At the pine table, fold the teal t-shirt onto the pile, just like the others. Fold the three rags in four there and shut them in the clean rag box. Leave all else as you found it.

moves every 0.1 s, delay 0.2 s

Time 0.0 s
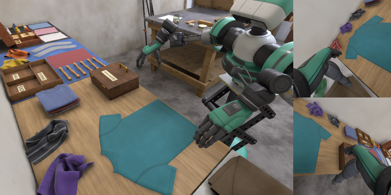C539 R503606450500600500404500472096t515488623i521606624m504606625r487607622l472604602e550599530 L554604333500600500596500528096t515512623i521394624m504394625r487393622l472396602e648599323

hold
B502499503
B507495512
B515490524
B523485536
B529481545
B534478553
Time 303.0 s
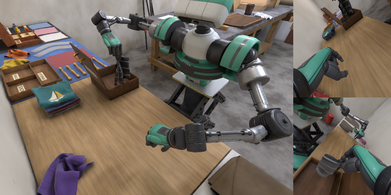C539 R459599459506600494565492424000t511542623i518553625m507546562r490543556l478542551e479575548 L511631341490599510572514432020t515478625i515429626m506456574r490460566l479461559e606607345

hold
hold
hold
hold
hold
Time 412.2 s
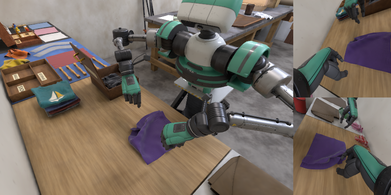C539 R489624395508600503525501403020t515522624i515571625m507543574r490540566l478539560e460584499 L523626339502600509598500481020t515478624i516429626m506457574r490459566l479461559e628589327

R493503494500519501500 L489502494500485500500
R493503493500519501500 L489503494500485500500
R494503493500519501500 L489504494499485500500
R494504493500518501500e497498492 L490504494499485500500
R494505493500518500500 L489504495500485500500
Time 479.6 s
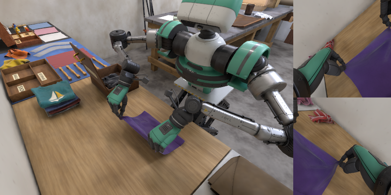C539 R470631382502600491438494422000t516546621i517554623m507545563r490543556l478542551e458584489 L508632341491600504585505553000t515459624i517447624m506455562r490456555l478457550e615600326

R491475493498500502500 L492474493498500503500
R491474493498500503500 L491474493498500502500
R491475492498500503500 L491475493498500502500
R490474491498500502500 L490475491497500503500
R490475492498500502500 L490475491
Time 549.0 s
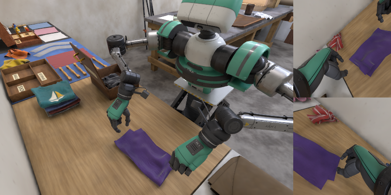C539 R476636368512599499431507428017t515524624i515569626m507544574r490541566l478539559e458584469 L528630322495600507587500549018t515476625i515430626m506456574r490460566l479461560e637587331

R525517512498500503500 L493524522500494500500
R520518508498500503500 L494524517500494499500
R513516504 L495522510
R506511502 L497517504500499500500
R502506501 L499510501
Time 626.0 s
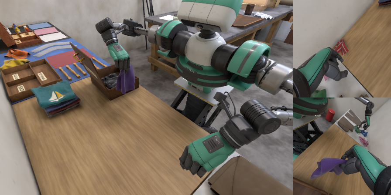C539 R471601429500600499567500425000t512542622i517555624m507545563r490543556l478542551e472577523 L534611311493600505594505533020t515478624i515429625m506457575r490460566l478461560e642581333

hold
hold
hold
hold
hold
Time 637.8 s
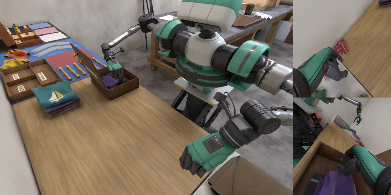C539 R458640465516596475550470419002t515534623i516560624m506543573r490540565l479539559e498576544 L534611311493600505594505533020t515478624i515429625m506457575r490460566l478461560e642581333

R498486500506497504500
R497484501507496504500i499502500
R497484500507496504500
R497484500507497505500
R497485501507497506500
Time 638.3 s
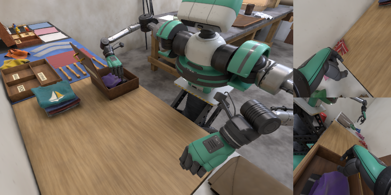C539 R457633465510598485556482419008t515530624i515564625m506543574r490540566l479539559e498575544 L534611311493600505594505533020t515478624i515429625m506457575r490460566l478461560e642581333

R498485501506497507500
R498486501506496508500
R497486501507496509500
R497486501507496509500
R497486501506497508500
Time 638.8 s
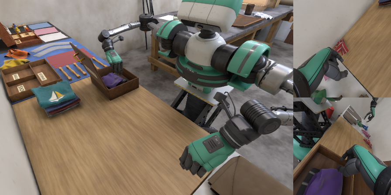C539 R456626466500600495561497421009t515530624i515564625m506543574r490540566l479539559e497574544 L534611311493600505594505533020t515478624i515429625m506457575r490460566l478461560e642581333

R497487501506497508500e498502499
R497489501505497506500e496504498
R498492501504498504500
R499496500502499503500
R500499500
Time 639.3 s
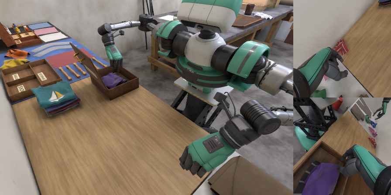C539 R453619467484599506565515426009t515530624i515564625m506543574r490540566l479539559e496575543 L534611311493600505594505533020t515478624i515429625m506457575r490460566l478461560e642581333

hold
hold
R503497493500501499500t500499500i500501500 L498501498
R506493485499502498500t500498500i500502500 L495501496499501500500
R509490476498503497500 L493502494499502501500
R511488470498504496500t500497500i500503500 L492503493499502501500
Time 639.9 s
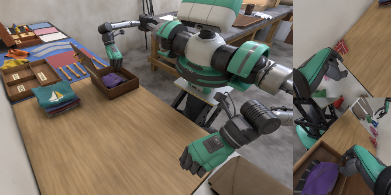C539 R453618466482598507565517426009t515530624i515564625m506543574r490540566l479539559e496575543 L534611311493600505594505533020t515478624i515429625m506457575r490460566l478461560e641581332

R511488467498504496500 L491504493499502501500
R510489466498504496500 L491504492498502501500
R509490465497506497500 L491504493498502501500
R509491465496508499500 L491504494
R508492465496509500500 L491504495499501501500
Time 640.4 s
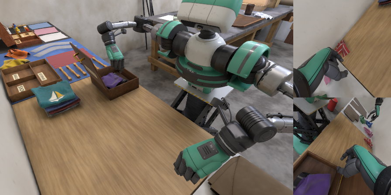C539 R460612450490599505561510421014t515526624i515567625m506543574r490540566l479539559e487576537 L530613307492600503595507529020t515478624i515429625m506457575r490460566l478461560e637584330

R507492464496509500500t500499500i499501500 L492504495499501501500
R506492463496509500500 L491504497499501501500
R505493463496509501500i500501500 L491505497499501501500
R504494463496509501500 L491505498499501501500
R503494463496510501500i500501500 L491505498499501501500
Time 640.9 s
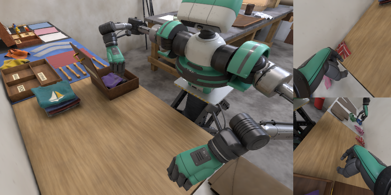C539 R465607431492600500548504412015t515526624i515567625m506543574r490540566l479539559e478577529 L525616304491600501596509527020t515478624i515429625m506457575r490460566l478461560e633587329

R503494463496510501500e482499477 L490505498499501501500
R503495462496509500500t500499500 L490506498499501501500
R502496462496509500500i500501500 L490506498499502501500
R502498462496510501500 L490507498
R503499463496509502500 L490507498499501501500
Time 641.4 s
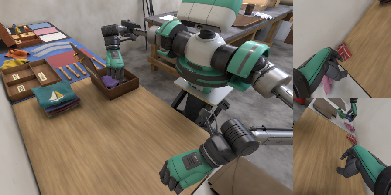C539 R467604411491599495532498405015t515525624i515568625m506543574r490540566l479539559e468577517 L520619303489599500596510525020t515478624i515429625m506457575r490460566l478461560e629590327

R503500463496508501500t500499500 L490507498e492501498
R503501463496508502500 L491507497499501501500
R502502463496508502500i499501500 L490506497
R502503463496507502500 L490508497499501501500
R502504463497507502500t501499500i500501500 L489509497
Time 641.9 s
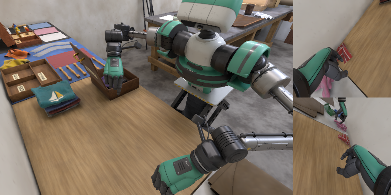C539 R469603390489599490517492402017t515524624i515569625m506543574r490540566l479539559e461578501 L514622301488599499597512523020t515478624i515429625m506457575r490460566l478461560e624591326

R501505462497507503500 L489509497499501501500
R501505462496507503500t500499500i500501500e496499467 L489509496
R501506463496507502500e498499467 L489509497499501501500
R501507464497507502500e499501468 L489509498
R500507471497506502500 L491508498
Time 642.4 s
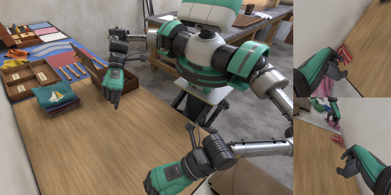C539 R471606370485598486505486401019t515523624i515570625m506543574r490540566l479539559e457579483 L509627299487599498597513521020t515478624i515429625m506457575r490460566l478461560e619594325

R500505479498504502500 L494506498
R500503489499502501500 L497502499499500501500
hold
hold
hold
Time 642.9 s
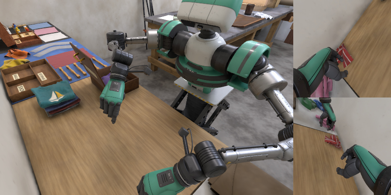C539 R472608356482597483496482402019t515523624i515571625m506543574r490540566l479539559e458579470 L504631298486599497597514520020t515478624i515429625m506457575r490460566l478461560e615596325

L500500500
hold
hold
L500500500
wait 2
R499500502 L499500501501497500500i500499500
R497501503 L497500501502493500500
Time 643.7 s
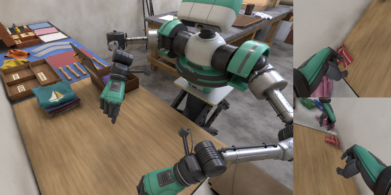C539 R472609356481597483496482402019t515523624i515571625m506543574r490540566l479539559e458579470 L504631298486599497597515520020t515478624i515429625m506457575r490460566l478461560e615597325

R496502505 L495500502502488501500
R495503506 L494499502502485501500t500499500i500501500
R495503506 L494500502502483500500t500500501
R495503506 L493500502503483500500
R495503506 L493501502503483501500
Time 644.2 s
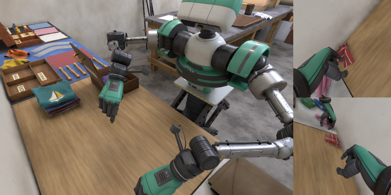C539 R470610358481597483496482402019t515523624i515571625m506543574r490540566l479539559e458580472 L502631299485599497591515538020t515478624i515428625m506457575r490460566l478461560e614597325

R495503506500500501500 L493501502502483501500
R495503506 L494501501502483500500t500500499
R496503505 L494501501503483500500
R496503505 L494501501503483501500
R496503505 L493501501502483501500t500499500
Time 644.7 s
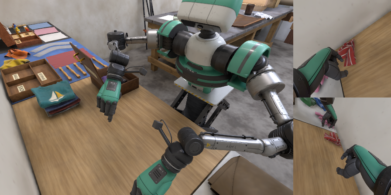C539 R467611361481597483496482402019t515523624i515571625m506543574r490540566l479539559e457581476 L499632299485599497575513565020t515478625i515428625m506457575r490460566l478461560e609599325

R496503505 L493502501502483500500t500495499i500505499m500500499r500500499l501500499
R497503504499500500500 L494502501503483500500t500499500i500501500r500500501l501500500
R497503504 L494502501503483500500t500501500r500500501e482501501
R497503504 L494502501502483500500
R498503503500500501500 L494503501501483499500m500500501
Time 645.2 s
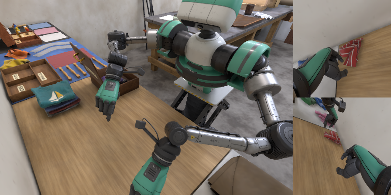C539 R465613363481596482496481402019t515523624i515571625m506543574r490540566l479539559e457582479 L495633300484599498550510586017t515476624i515430625m506457574r490460566l479461559e601602326

R498502503 L494503500501483499500
R498503504499500501500 L494505500502483499500
R498503504 L494506500502483499500
R498503503 L494506501502483499500
R498503503500500501500 L493506500501483499500
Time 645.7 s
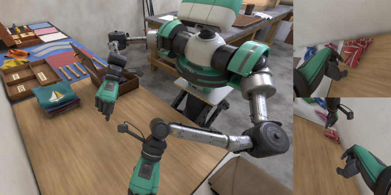C539 R463615365479596481497480402019t515523624i515571625m506543574r490540566l479539559e457583481 L492636300486599497521506598019t515477624i515429625m507457574r490460566l479461560e590604328

R498503503499500501500 L494507500502483499500
R498503503e501498504 L494508500502484499500
R498503502 L494508499502483499500
R499503502499500501500 L494508499501483499500
R499504502 L494510499502483499500
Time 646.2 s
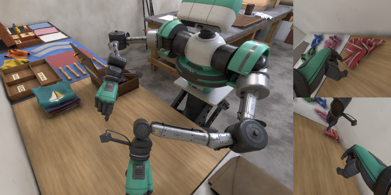C539 R462617366478596480497479402019t515523624i515571625m506543574r490540566l479539559e458583484 L489639300489599497490502599019t515477624i515429625m507457575r490460566l479461560e578605332

R499503502499500501500 L494509499502484499500
L495507499501487499500
R500501501 L497505500500490499500
hold
L500500500500498500500
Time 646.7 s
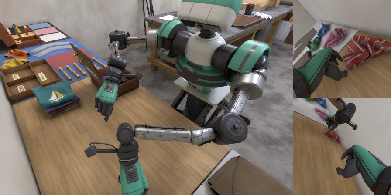C539 R461618367477595479497478403019t515523624i515571625m506543574r490540566l479539559e458584485 L486644299492600497463500593019t515477624i515429625m507457575r490460566l479461560e566604339

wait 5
L500499501
hold
hold
hold
L500503500
L500507499501500500500
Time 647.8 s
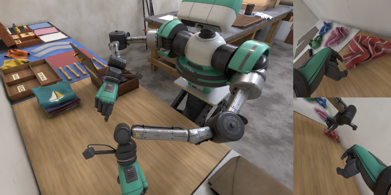C539 R461618367477595479497478403019t515523624i515571625m506543574r490540566l479539559e458584486 L486644299492600497460500592019t515477624i515429625m507457575r490460566l479461560e563604340

L500511499
L499514499501500501500
L499516499501500501500e501503500
L499515499501500501500
L499511499
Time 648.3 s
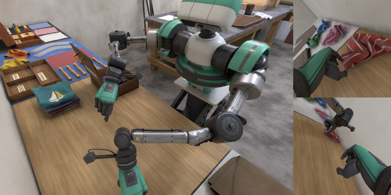C539 R461618367477595479497478403019t515523624i515571625m506543574r490540566l479539559e458584486 L486650299492600498460498592019t515477624i515429625m507457575r490460566l479461560e563605341

L499508500
L500504500
hold
hold
hold
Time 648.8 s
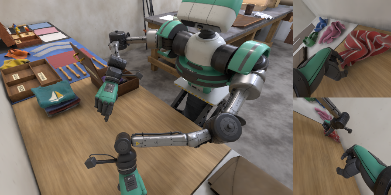C539 R461618367477595479497478403019t515523624i515571625m506543574r490540566l479539559e458584485 L485655299491600499460498592019t515477624i515429625m507457575r490460566l479461560e563606341

L500500500
L500501500
L500502500
L500503500
L500503500
L500503500
L500504500501500500500
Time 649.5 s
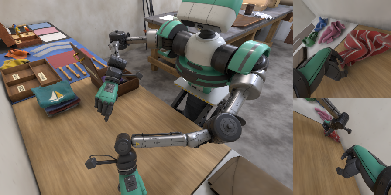C539 R461618367477595479497478403019t515523624i515571625m506543574r490540566l479539559e458584486 L485656299491600499460498592019t515477624i515429625m507457575r490460566l479461560e563607341

hold
hold
Li499500500
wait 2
R500500500
L500503501500500499500
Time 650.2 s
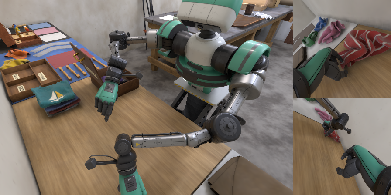C539 R461618367477595479497478403019t515523624i515571625m506543574r490540566l479539559e458584485 L485656298491600499460498592019t515477624i515430625m507457575r490460566l479461560e563607342

L500503501499500499500
Li500499501
L500503500500501500500t500499500i500501500
Lt501491498i502509498m500500498r500500498l500500499
Lt500498500i500503500m499500500r500500499l500499500
L500503501t501493499i501509499m500500498r500500498l500500499
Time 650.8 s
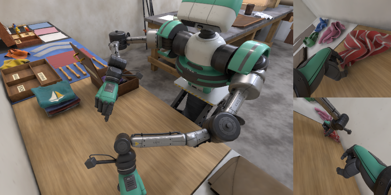C539 R461618367477595479497478403019t515523624i515571625m506543574r490540566l479539559e458584486 L485656299492600497460500592019t515477624i515430625m507457575r490460566l479461560e562607342

L500503501t499502501i499498501m500500501r500500501l500500501
Lt500495499i500505499l500501500
Lt501484496i502516495m500500498r500500498l500500498
Lt502478493i503521492l501500497
Lt503478491i504521491m500500497r500500497
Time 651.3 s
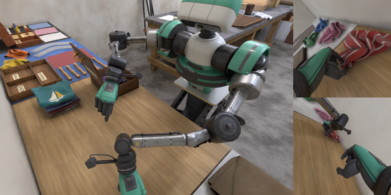C539 R461618367477595479497478403019t515523624i515571625m506543574r490540566l479539559e458584486 L485656299492600497461500592010t515471623i515436624m506457574r490460566l479461560e563607342

Lt502486495i503514495m500500497r500500497l501499497
L500502500t501491497i502510497m500500497r500500497
L500503500t501494499i501507498m500500497r500500497l500500498
Lt500496500i499504499m500500497r500500497l500500498
L500503500t500499500i499501500m500500497l500500498
